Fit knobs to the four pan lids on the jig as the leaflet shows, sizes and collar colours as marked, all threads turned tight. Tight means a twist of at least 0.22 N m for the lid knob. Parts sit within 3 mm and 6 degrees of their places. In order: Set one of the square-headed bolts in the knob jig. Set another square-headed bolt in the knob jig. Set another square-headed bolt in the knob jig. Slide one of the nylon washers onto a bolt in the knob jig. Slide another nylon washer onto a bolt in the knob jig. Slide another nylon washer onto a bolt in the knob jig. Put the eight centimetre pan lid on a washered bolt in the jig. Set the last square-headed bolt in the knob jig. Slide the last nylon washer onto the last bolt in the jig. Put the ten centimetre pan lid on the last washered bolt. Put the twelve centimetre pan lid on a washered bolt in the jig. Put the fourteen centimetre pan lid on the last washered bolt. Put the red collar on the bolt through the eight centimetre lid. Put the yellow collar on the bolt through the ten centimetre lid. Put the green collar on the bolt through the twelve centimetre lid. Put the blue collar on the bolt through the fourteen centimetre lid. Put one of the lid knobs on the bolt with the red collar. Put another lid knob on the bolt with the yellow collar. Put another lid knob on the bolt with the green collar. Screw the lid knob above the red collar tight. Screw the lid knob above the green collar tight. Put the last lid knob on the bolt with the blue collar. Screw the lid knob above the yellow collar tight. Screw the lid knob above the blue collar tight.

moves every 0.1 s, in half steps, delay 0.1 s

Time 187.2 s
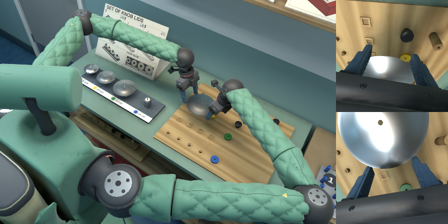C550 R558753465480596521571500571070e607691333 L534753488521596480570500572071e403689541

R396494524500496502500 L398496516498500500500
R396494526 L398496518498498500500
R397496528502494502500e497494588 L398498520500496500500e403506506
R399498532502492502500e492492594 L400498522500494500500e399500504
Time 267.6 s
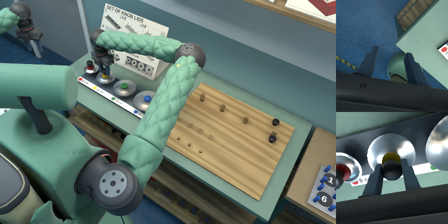C550 R426760532500600500583500444032e528673462 L337739548500600500600500490048e247707463

R500502498e487506507
R500500496
hold
hold
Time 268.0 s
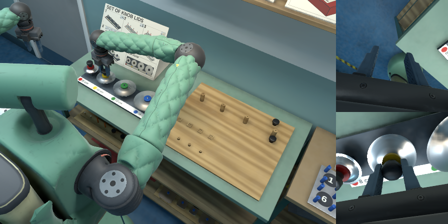C550 R426761533500600500583500444032e527673463 L337739548500600500600500490048e247706463

R500496496500500500511
hold
hold
hold
hold
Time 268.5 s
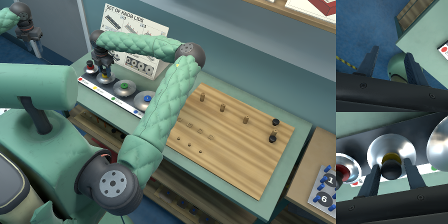C550 R426760532500600500583500444043e527673463 L337739548500600500600500490048e247706463

hold
R500486498
R500474498
R502460498
R504454494
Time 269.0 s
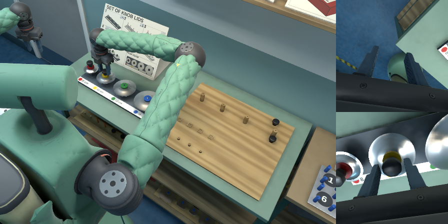C550 R426757533500600500583500444043e527672462 L337739548500600500600500490048e247706463

R523458486
R546466478e532486480
R573476470e553486468
R590484459e565488459
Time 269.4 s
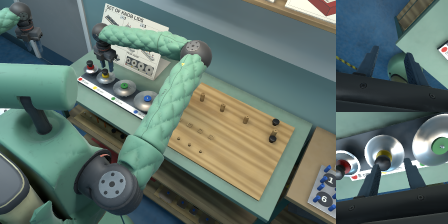C550 R432750530500600500583500444043e532667459 L337739548500600500600500490048e247707463

R598488456
R600490456
R602496454
R602498454e571504443
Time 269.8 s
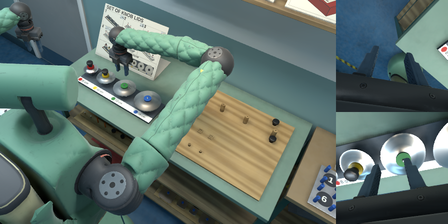C550 R453748521500600501583501444043e550665447 L337739548500600500600500490048e247706463

R602496454e567500439
R602496454e565502437
R602498454e563508435
R604496454500500500504e562508431
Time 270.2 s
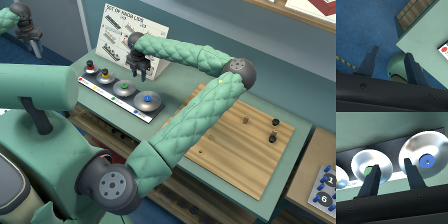C550 R475748512500600501583501444043e567664432 L337739548500600500600500490048e247707463

R602498454e558510430
R604498454e556510426
R602498454e550510428
R600496454
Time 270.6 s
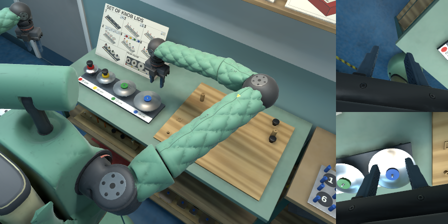C550 R497748503499600501583501444047e581665414 L337739548500600500600500490048e247707463

R602496454
R604498452e540512423
R604498452
R602496454
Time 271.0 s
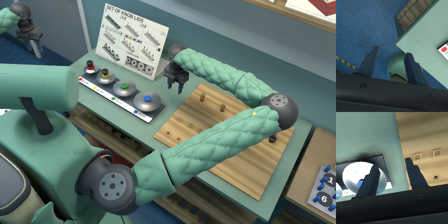C550 R519748493499600501583501444047e592667395 L337739548500600500600500490048e247707462

R602498456e528512426
R604498456
R602496454
R602498454
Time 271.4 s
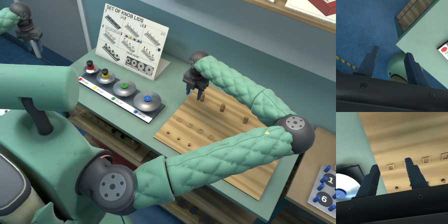C550 R541748484499600501583501444047e599669376 L337739548500600500600500490048e247706462

R602498454e516514431
R600498454e511510435
R602496454e509512437
R604498454e509518437
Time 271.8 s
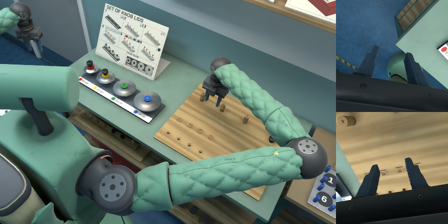C550 R563748475499600501583501444047e604673358 L337739548500600500600500490048e247707462

R604498452e507516440
R602498454e504516446
R604496454e502514452
R602498454
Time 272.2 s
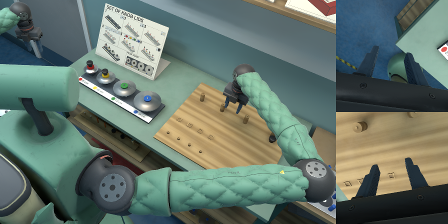C550 R585748466499600501583501444047e605676343 L337739548500600500600500490048e247706462

R604498454
R600502454
R602504454e499508468
R602508454
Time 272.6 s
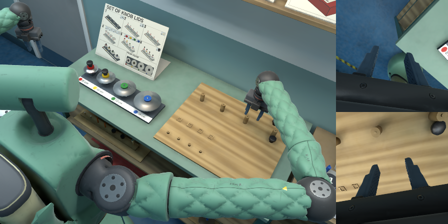C550 R607748456499600500583501444047e605680331 L337739548500600500600500490048e247707463

R598516456
R594528457
R581540464e501514492
R563552471
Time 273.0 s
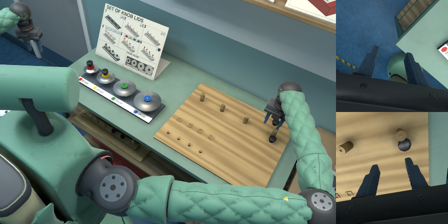C550 R628753448499600501583501444047e605683324 L337739548500600500600500490048e247707463

R537552483
R519548489
R504538494
R500528496
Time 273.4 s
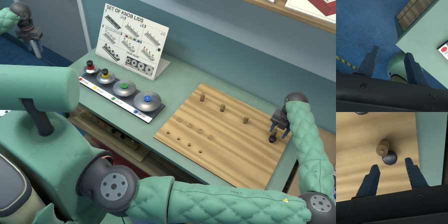C550 R635764445499600500583501444047e605687323 L338739548500600500600500490048e247707463

R498520498
R498516498
R500510498
R500506498
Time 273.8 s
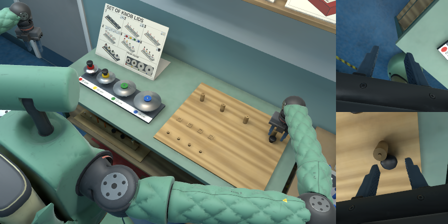C550 R635769444500600500583501444047e606688324 L337739548500600500600500490048e247707462

hold
hold
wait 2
R500498500
hold
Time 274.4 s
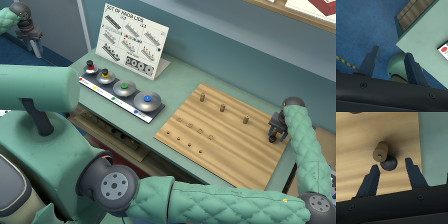C550 R635769445500600500583501444047e606689324 L337739548500600500600500490048e247707463

hold
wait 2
Re503516510
Re503528508
R500500498e503536508
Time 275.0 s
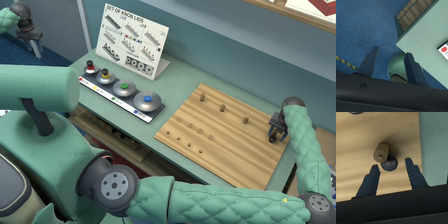C550 R635769445500600500583501444047e606690324 L337739548500600500600500490048e247706462

Re502532504
Re502530504
Re502532504
Re502534506 Le505498510
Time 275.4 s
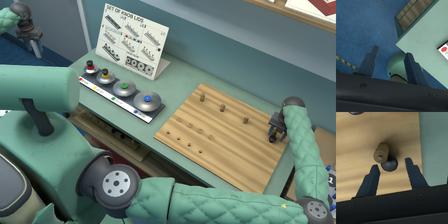C550 R635769445500600500583501444047e606696323 L338739548500600500600500490048e247707463

Re501534508 Le505498510
Re501530510
Re499532510 Le501494508
Re500532506
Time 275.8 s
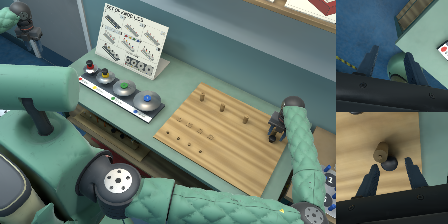C550 R635770445499600500583501444047e606703322 L337739548500600500600500490048e247707463

Re499532508
Re499536510
hold
hold
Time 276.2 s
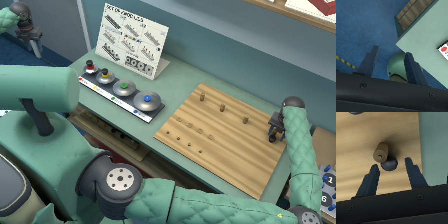C550 R635769445500600500583501444047e605709322 L337739548500600500600500490048e247707463

hold
hold
R494506500
R490518501
R492530499
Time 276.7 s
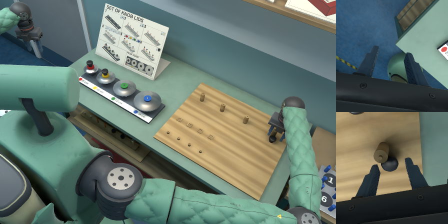C550 R635770445500600500583501444047e605710322 L337739548500600500600500490048e247706463

R496534498
R500526498
R500514498
R500504498
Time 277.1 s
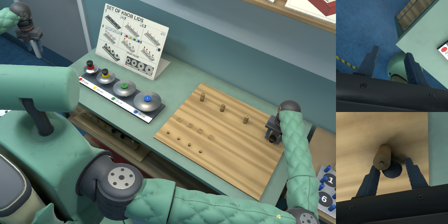C550 R634777445500600500583501444047e605712322 L338739548500600500600500490048e247707463

hold
R500498498500500500484
hold
hold
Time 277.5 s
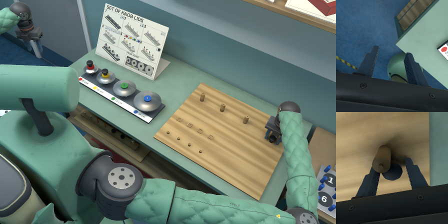C550 R634778445500600500583501444041e605713322 L337739548500600500600500490048e247707462

hold
R498498498500500500497
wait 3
R500486498
R500474498
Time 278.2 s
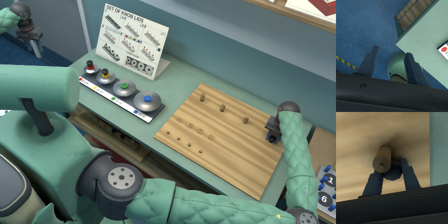C550 R634777445500600500583500444032e605713322 L337739548500600500600500490048e247707463

R500458498
R500450498
R500444498
R498442498500498500500
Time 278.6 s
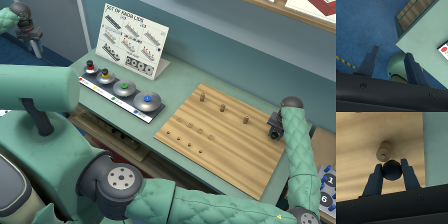C550 R634769445500600500583500444032e605711322 L337739548500600500600500490048e247707462

R490438501500486500500
R477434506500470500500
R453438516500452500500
R428446526500438500500e506484531
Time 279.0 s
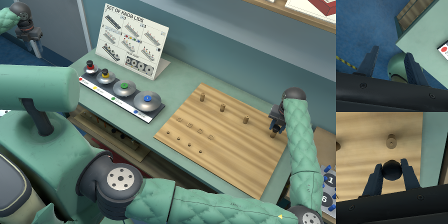C550 R630756447500600500590500457032e606708322 L338738548500600500600500490048e247707463

R411460535500434500500
R401470536500432500500
R393482540500430500500
R395490538500430500500
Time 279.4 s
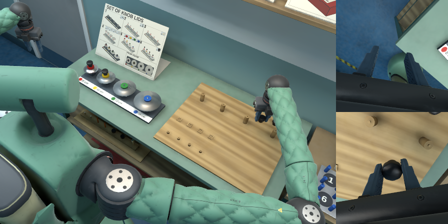C550 R611748454500600500600500506032e606706327 L337739548500600500600500490048e247707463

R399496536500434502500e504502552
R395498538500432502500e503500558
R397498538500432500500
R394498540500430500500
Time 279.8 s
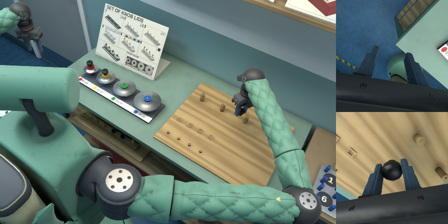C550 R588748463500600500584500554032e607706337 L337739548500600500600500490048e247707463

R397496538500432500500
R395498538500432502500
R397498538500432502500e493500582
R395498538500432500500
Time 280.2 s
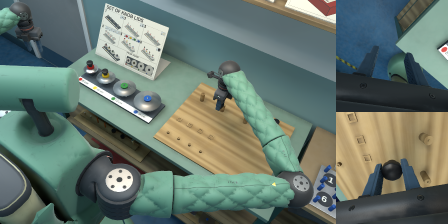C550 R566748471500600499547501588032e607708351 L337739548500600500600500490048e247707463

R397496538502432500500
R395498538502432502500
R399496538500434502500
R395498538500432500500e476504598 L502494496
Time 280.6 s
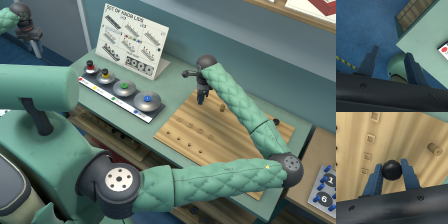C550 R543748480500600500498500600032e604708368 L337739548500600500600500490048e247707463

R397498536500432500500e474498594 L500484498
R395498538500430500500 L502474496500498500500
R397498538500432502500 L516470497500488500500
R395498538502432502500 L534472497500476500500
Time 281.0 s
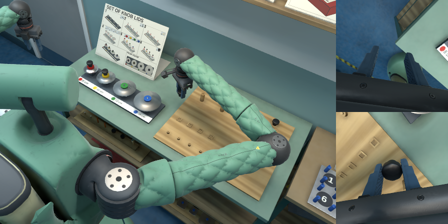C550 R521748489501600499450501586032e599708388 L338736548500600500600500492048e247706463

R397498538502432500500 L558476497500460500500
R397498538500432500500e452498596 L579482496500448500500
R395496538500430500500e444496600 L594486498500444500500e544478582
R397496538500432502500e442498596 L602490498500444500500e549478584
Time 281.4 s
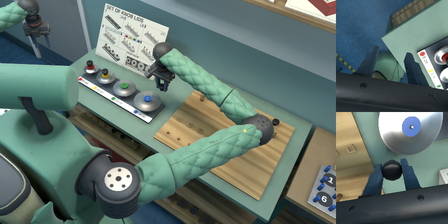C550 R498748497500600499414501551032e590708408 L351732548500600500597500523048e251703472

R397498536500434502500 L605494496500442500500
R397496536502432500500 L609496495500442500500
R395498538502430500500 L609498497502442500500
R397502538502430502500 L609504497502442500500
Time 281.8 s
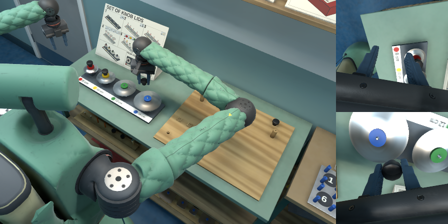C550 R476748506501600499400501502032e577707427 L374731548499600499579501561048e262699489

R407504533502432502500 L605514496500442498500e570478576
R418508528502434500500 L603524496500442498500
R438512521502448500500 L585536497502444500500
R455518512500460500500 L567550495500444500500
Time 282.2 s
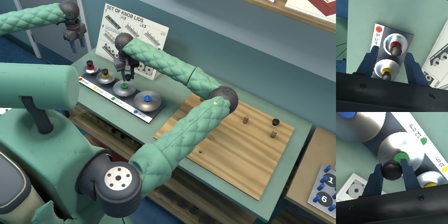C550 R457750513501600500411500455032e562708442 L396736548499600500547501588048e276694506

R477522506500478500500 L538550497500452498500
R492520499 L516544497502466498500
R498516496 L506534494502484498500
R500512496 L502526496
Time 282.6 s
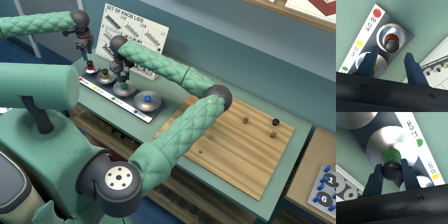C550 R452755515501600500418500443032e557710446 L403747548500600500518500598048e282695512

R502510498 L500520498500500500500
R502506498 L500516498
R500504498 L500508498
R500502496 L500504498
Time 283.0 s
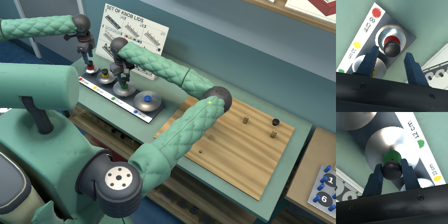C550 R453757515501600500418500443032e558712446 L403752548500600500517500598048e282696512

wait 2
R500496498
hold
L500498498
R500500496e496500504 L500506496
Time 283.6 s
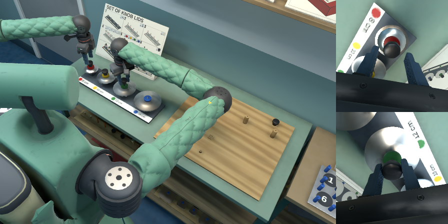C550 R453758515501600500418500443032e558712446 L403752548500600500517500598048e282696512

R500502496 L500516496
R500504496 L500522496
R500504498 L500522498e506500504
R500504498 L500518498
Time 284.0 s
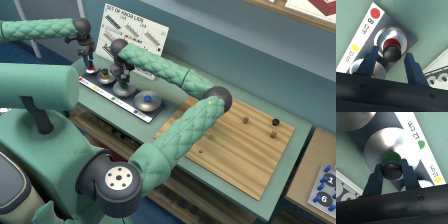C550 R453759514501600500418500443032e558712446 L403756548500600500517500598048e282697512

R500504496 L502510498500500500460
R500504496 L502504496500500500460
R500502498 L500498496500500500460
R500500498 L500498496500500500490
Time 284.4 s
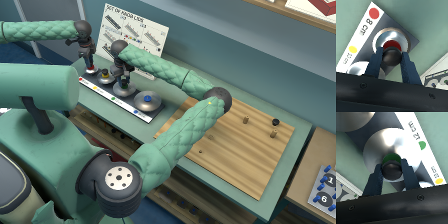C550 R453760514501600500418500443032e558713446 L403759548500600500517500598032e283697512

L500498498500500500490
L500498498500500500490
hold
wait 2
R500500498500546500490 L500498496500546500500
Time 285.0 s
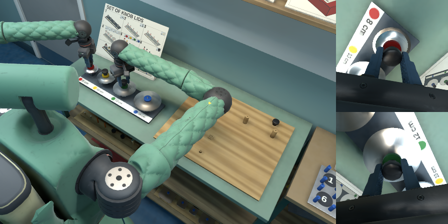C550 R453760514501600500418500443032e558713446 L403759548500600499517501598032e282697512

R500500498500592500490 L500498496500592500500
R500500496502614500490 L500498496500612500500
R500500496502614500500e494518502 L500498496500612500500e506496502
R500500498500616500500 L500498496500616500500
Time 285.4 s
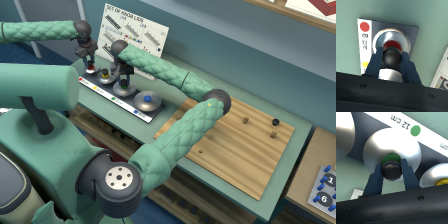C550 R453760514500600500400500503032e558715446 L403759548500600500572500569032e282698512

R500500498500614500500 L500498496500614500500
R500500498500616500500 L500498496500614500500
R500500498500616500500 L500498496500614500500
R500500498500614500500e494518502 L500498496500612502500e510496505
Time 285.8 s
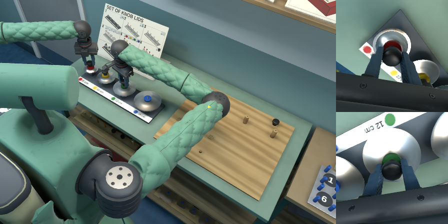C550 R453760514500600499436501577032e557719445 L403759548500600501600500491032e282697512

R500500498502612500500 L500498496500612502500
R500500496502614500500 L500498498500614502500
R500500498500616500500 L500498498498616500500
R500500498498616500500 L500498496498614500500e508498505
